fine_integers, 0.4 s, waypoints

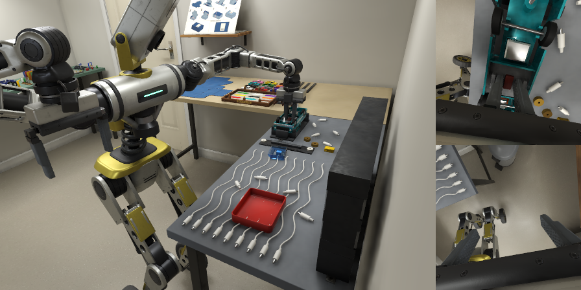R 296 -338 258, 0 0 -100, 0 -100 0, 110. L 338 512 63, 0 0 -100, 99 13 0, 20. Base. Camera 825 -531 510, -59 68 -45, 78 63 -7
29646,-33758,25838,31414,-15,5,11000,33759,51166,6340,-20672,-23638,15,1989,0,0,0

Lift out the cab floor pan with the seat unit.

29587,-33835,25809,31414,-15,2,11000,33749,51170,6280,-20584,-23660,-15,0,30,21,-8
